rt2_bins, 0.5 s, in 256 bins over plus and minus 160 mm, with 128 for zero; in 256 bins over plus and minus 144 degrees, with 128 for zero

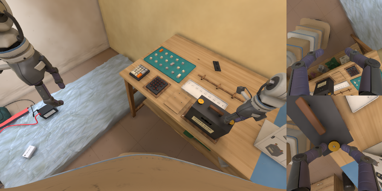R 274 -376 150, 0 0 -100, 19 -98 0, 31, tips 0 -24 146, 0 23 147. L 299 261 323, 0 0 -100, 97 26 0, 47, tips 0 32 146, 0 -32 147. Base. Head 0 57. Camera 86 -1 644, 54 0 -84, 0 -100 0

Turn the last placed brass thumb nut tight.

0 128 128 124 128 128 156 192 128 128 128 128 128 128 128 128 128 128 128 128 161 128 128 128 128 128 128 128 128 128 128 128
